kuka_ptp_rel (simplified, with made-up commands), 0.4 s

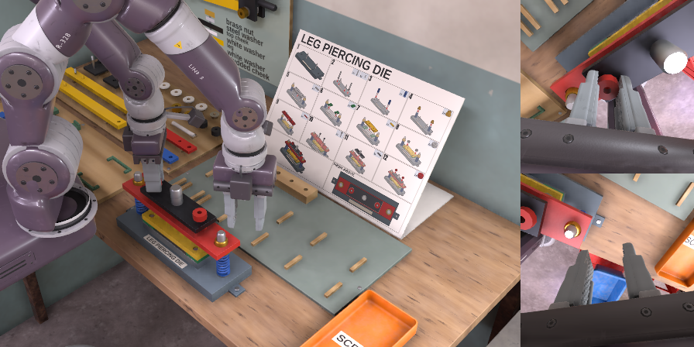R joints 42 4 26 114 0 36 103, 289 -397 171, -1 0 -100, 58 -81 0, 36. L joints -58 25 24 91 0 40 -168, 279 -158 128, 0 0 -100, -72 -70 0, 23. Torso joints 700. Base. Camera -305 -1026 934, 56 56 -61, 70 -71 0

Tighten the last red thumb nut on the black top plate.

L: PTP_REL {A1 -0.05, A2 -0.24, A3 0.20, A4 0.15, A5 -0.15, A6 -0.42, A7 23.18}
L: GRIP(34.1)
